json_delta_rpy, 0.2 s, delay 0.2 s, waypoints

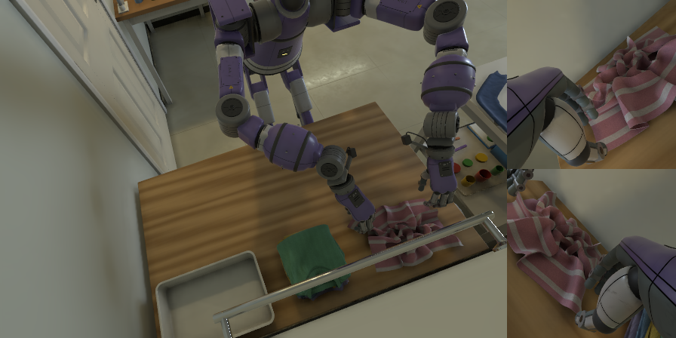R 697 -37 58, 6 2 -100, 93 36 6, 32, tips 15 23 125, 21 70 125, 4 71 125, -13 70 122. L 706 183 54, 6 -1 -100, -98 18 -6, 33, tips 15 -23 124, 21 -71 125, 4 -71 125, -13 -72 122. Base. Camera 901 -330 872, -50 6 -86, 32 94 -11

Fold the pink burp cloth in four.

{"right": {"position": {"x": 1.6, "y": 2.7, "z": -22.9}, "rotation": {"roll": 0.0, "pitch": 0.5, "yaw": 6.0}, "thumb": {"thumb_x": 0.1, "thumb_y": -0.3, "thumb_z": 0.0}, "index": {"index_x": 0.0, "index_y": 0.1, "index_z": 0.0}, "middle": {"middle_x": 0.0, "middle_y": 0.1, "middle_z": 0.0}, "ring": {"ring_x": 0.0, "ring_y": 0.1, "ring_z": 0.0}}, "left": {"position": {"x": 5.8, "y": -1.0, "z": -21.1}, "rotation": {"roll": 0.1, "pitch": -1.0, "yaw": 0.0}, "thumb": {"thumb_x": 0.0, "thumb_y": 0.8, "thumb_z": 0.0}, "index": {"index_x": 0.0, "index_y": -0.1, "index_z": 0.0}, "middle": {"middle_x": 0.1, "middle_y": 0.8, "middle_z": -0.1}, "ring": {"ring_x": 0.0, "ring_y": -0.1, "ring_z": 0.0}}, "base": {"forward": 0.1, "left": 0.4, "turn_left": 0.0}}
